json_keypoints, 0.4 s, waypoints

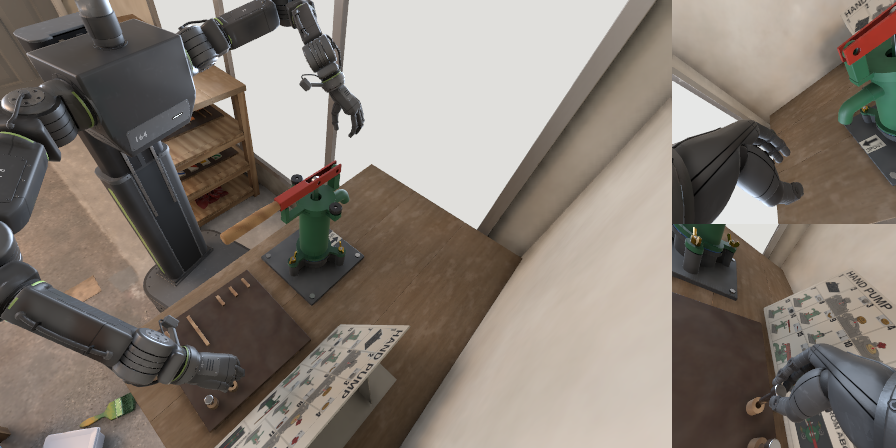R 609 -358 95, 2 -2 -100, 82 57 1, 10, tips 13 28 104, 20 50 106, 6 51 105, -9 34 48, -18 34 43. L 523 278 310, 0 0 -100, -100 0 0, 35, tips 12 -16 105, 18 -63 105, 3 -63 105, -10 -63 102, -23 -64 91. Base. Camera 855 -434 839, -26 58 -77, 87 49 7
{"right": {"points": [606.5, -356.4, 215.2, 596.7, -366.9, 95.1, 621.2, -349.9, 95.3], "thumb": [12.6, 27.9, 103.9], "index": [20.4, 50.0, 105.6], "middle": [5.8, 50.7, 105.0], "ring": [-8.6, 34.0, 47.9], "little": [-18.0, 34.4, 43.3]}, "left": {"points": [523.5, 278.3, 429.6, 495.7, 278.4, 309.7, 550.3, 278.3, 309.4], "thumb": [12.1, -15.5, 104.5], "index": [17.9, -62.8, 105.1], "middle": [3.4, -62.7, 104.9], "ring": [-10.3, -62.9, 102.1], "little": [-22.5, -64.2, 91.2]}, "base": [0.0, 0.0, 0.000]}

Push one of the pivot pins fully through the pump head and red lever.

{"right": {"points": [555.7, -297.2, 237.1, 571.8, -322.4, 120.4, 585.8, -308.0, 121.0], "thumb": [14.5, 44.2, 97.9], "index": [18.2, 40.1, 102.2], "middle": [5.3, 42.4, 101.5], "ring": [-8.8, 34.2, 47.7], "little": [-18.0, 35.4, 42.3]}, "left": {"points": [523.4, 278.5, 429.6, 495.4, 278.6, 309.7, 550.5, 278.5, 309.5], "thumb": [12.3, -15.8, 104.1], "index": [17.9, -62.5, 105.6], "middle": [2.9, -62.7, 104.9], "ring": [-10.2, -62.6, 101.3], "little": [-22.6, -64.4, 91.2]}, "base": [0.3, 0.1, 0.000]}
